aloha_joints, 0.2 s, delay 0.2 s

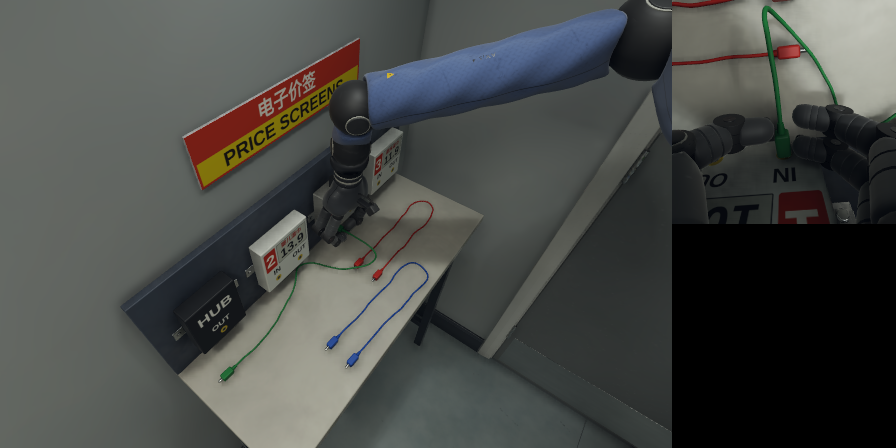R joints 110 45 -123 94 -68 10 53, 829 -374 892, 6 0 -100, 8 100 1, 15, tips 0 -20 159, 15 16 160, -15 19 160. Torso joints 660. Camera 428 76 1597, 46 -48 -75, -73 -68 0
[1.915, 0.783, -2.153, 1.647, -1.181, 0.170, 0.918, 0.10, 0.000, -0.020, 0.159, 0.015, 0.016, 0.160, -0.015, 0.019, 0.160, 0.660]

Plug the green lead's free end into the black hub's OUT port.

[1.918, 0.786, -2.153, 1.652, -1.184, 0.169, 0.919, 0.14, 0.000, -0.023, 0.159, 0.015, 0.022, 0.160, -0.015, 0.021, 0.161, 0.660]
